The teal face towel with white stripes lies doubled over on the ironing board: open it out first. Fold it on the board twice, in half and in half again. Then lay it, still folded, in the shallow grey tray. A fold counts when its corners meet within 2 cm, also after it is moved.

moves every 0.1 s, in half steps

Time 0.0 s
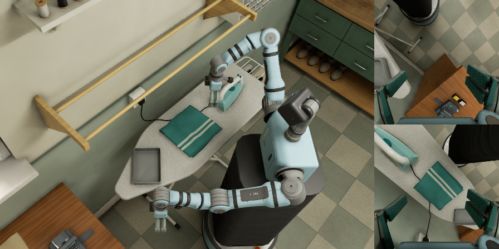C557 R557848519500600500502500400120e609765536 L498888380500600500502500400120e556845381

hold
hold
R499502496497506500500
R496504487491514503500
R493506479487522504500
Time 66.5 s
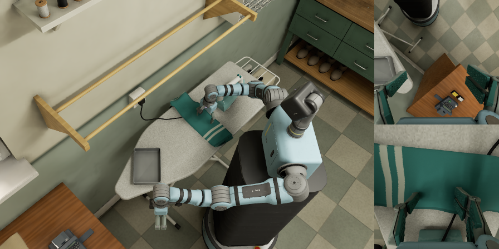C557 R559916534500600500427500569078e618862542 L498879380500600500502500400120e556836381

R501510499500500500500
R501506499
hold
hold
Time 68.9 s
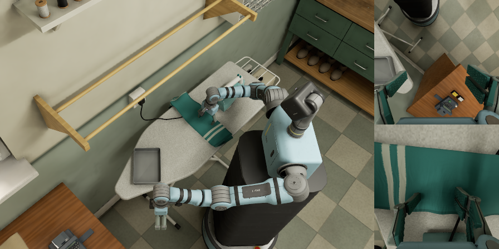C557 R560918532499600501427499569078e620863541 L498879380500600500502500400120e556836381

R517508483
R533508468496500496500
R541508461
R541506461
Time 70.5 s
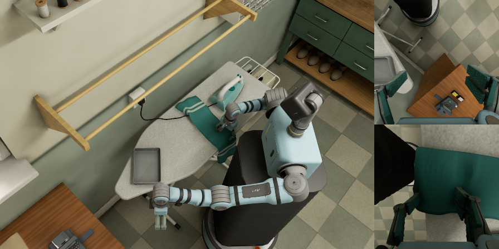C557 R585918507500600500427500569078e641872528 L498879380500600500502500400120e556836381

R525504477
hold
R504504496
R503504497497502497500
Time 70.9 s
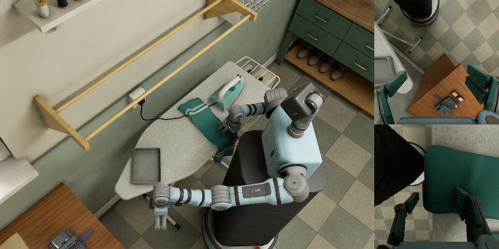C557 R588918504500600500427500569079e644873524 L498879380500600500502500400120e556836381

hold
hold
R500500500500500500500
hold
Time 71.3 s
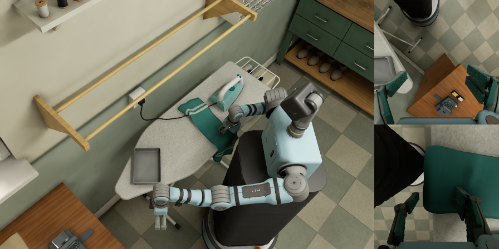C557 R588918504500600500428500569078e644873524 L498879380500600500502500400120e556836381

hold
hold
hold
hold
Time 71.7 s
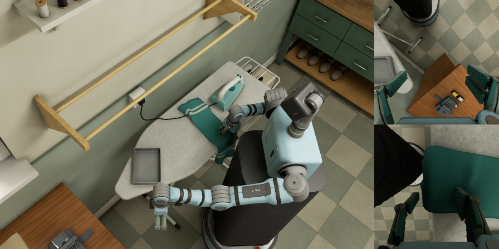C557 R588918504500600500428500569078e644873524 L498879380500600500502500400120e556836381

hold
hold
hold
hold
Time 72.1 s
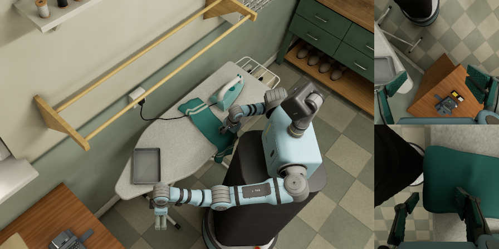C557 R588918504500600500428500569078e644873524 L498879380500600500502500400120e556836381

hold
hold
hold
hold
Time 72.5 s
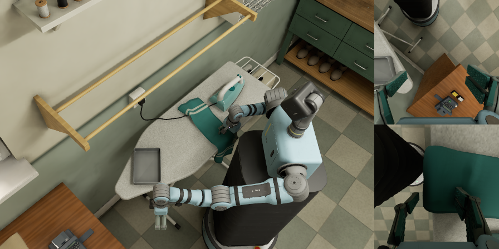C557 R588918504500600500428500569078e644873524 L498879380500600500502500400120e556836381

hold
hold
hold
hold
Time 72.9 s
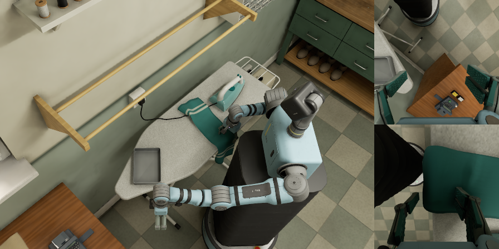C557 R588918504500600500428500569078e644873524 L498879380500600500502500400120e556836381

hold
hold
hold
hold
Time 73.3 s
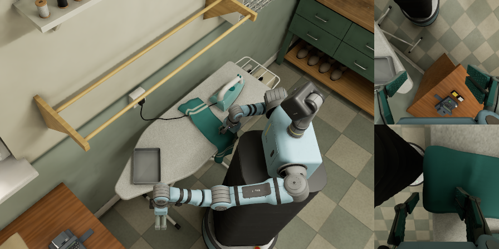C557 R588918504500600500428500569078e644873524 L498879380500600500502500400120e556836381

hold
hold
hold
hold
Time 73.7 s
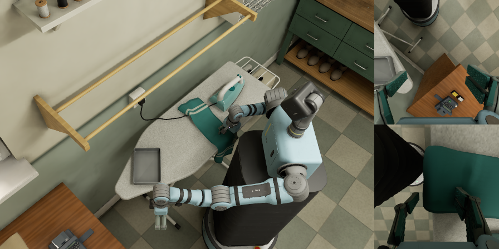C557 R588918504500600500428500569078e644873524 L498879380500600500502500400120e556836381

hold
hold
hold
hold
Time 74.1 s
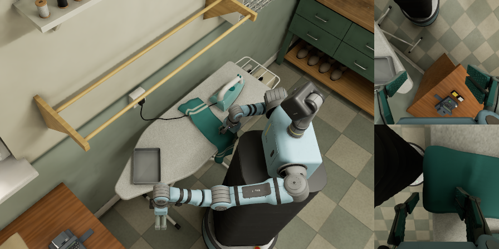C557 R588918504500600500428500569078e644873524 L498879380500600500502500400120e556836381

hold
hold
R491484508
R478466521499498499497
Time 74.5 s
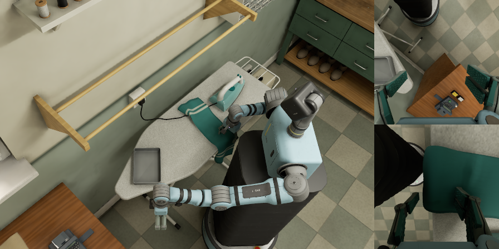C557 R588917505500600500428500569078e643873525 L498879380500600500502500400120e556836381

R460460536
R448462550
R435466562
R429468568500500500496
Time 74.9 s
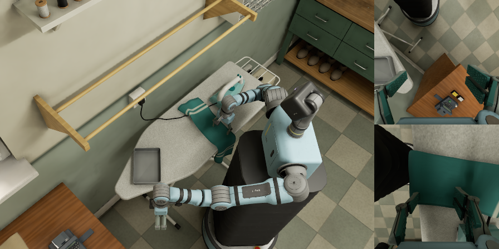C557 R577909514501600499427501569075e630863541 L498879380500600500502500400120e556836381

R426470570
R425472572
R425478575
R425486575503500503495
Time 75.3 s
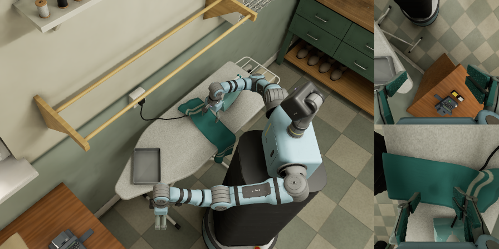C557 R562904529502600499428502569071e618855548 L498879380500600500502500400120e556836381

R425494577503500503500
R426500579
R426502582
R426504582504500504496
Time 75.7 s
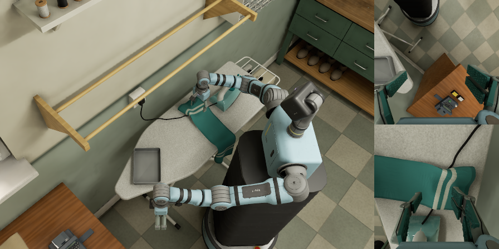C557 R546903546502600498428503569066e605856545 L498879380500600500502500400120e556836381

R426504579
R426504579
R432504573
R436502569
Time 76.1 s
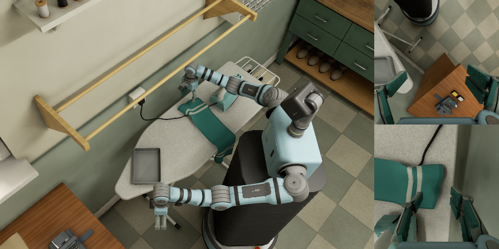C557 R532904562501600497428503569062e586851539 L498879380500600500502500400120e556836381

R453502550507498502500
R477500522507498502497
hold
hold
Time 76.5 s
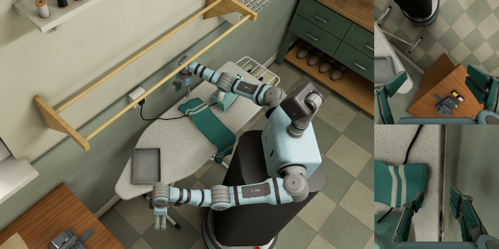C557 R526904568500600499428501569059e576843536 L498880380500600500502500400120e556836381

hold
hold
hold
R527510496496508496507
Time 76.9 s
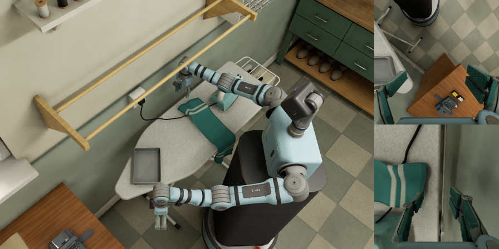C557 R526904568500600500428500569059e576843536 L498879380500600500502500400120e556836381

R557516493493514493513
R572520492492518491500
R574520493490520493505
R568522493490520493500
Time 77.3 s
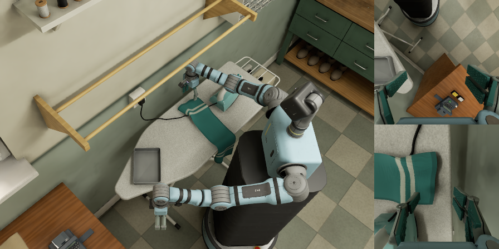C557 R538908567504600495436507577078e588850541 L498879380500600500502500400120e556836381

R560526493490516493500
R538534494494510494500
R518540496
R507536499499502499500
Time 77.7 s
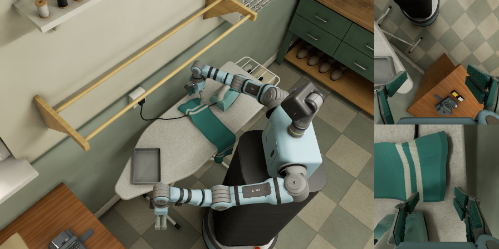C557 R546913566507599491443511581078e595853543 L498879380500600500502500400120e556836381

R503528497
R501520499
R501514499500500500489
R504504496499500499500
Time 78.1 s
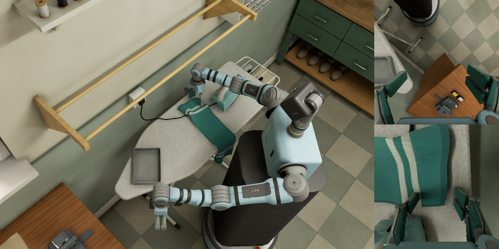C557 R547919566507599490443512581078e594854542 L498879380500600500502500400120e556836381

R507502490497500497478
R509502486494500497500
R510502485494500497496
R512498486499498499500
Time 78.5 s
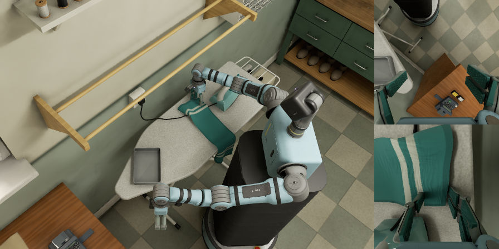C557 R548918564508599489444513581053e596854542 L498879380500600500502500400120e556836381

R513492485503500500494
R510486488507500504500
R510482488510500507496
R509482489518500513500
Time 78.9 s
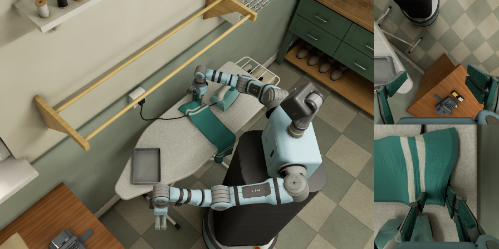C557 R549916562505600494443508582044e604855545 L498879380500600500502500400120e556836381

R509484489525500518494
R509486489525500518500
R506488489521500516500
R502492493512498510500
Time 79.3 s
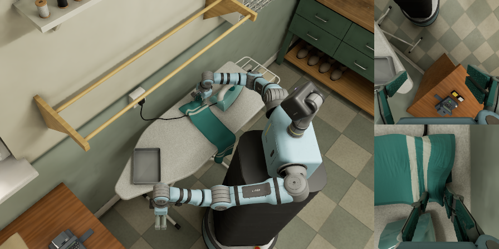C557 R551913560492599513444485581036e616852550 L498879380500600500502500400120e556836381

hold
hold
hold
R500498503499502501490
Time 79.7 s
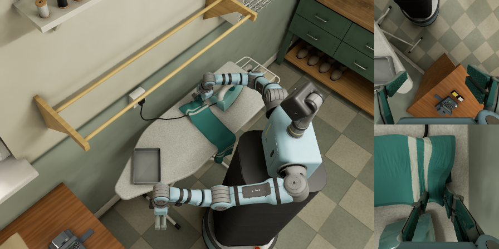C557 R551913559491599515443483580036e617852550 L498879380500600500502500400120e556836381

R498496504497502503490
R497500506496500498490
R496504507493500496490
R494506508492500494490
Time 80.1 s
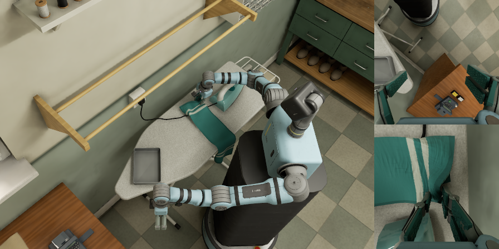C557 R551913561492599511444486581018e615852550 L498879380500600500502500400120e556836381

R494506508493500496491
R497504506496500496492
R499500501499500499495
R497490497
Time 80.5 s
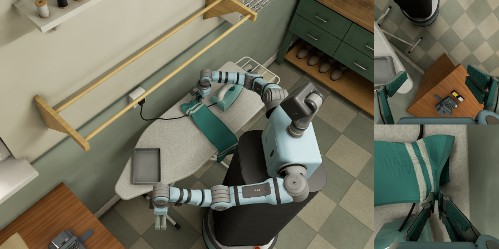C557 R550914562495600507443491582005e612853549 L498879380500600500502500400120e556836381

R496482493
R495478491
R495480491
R496488496
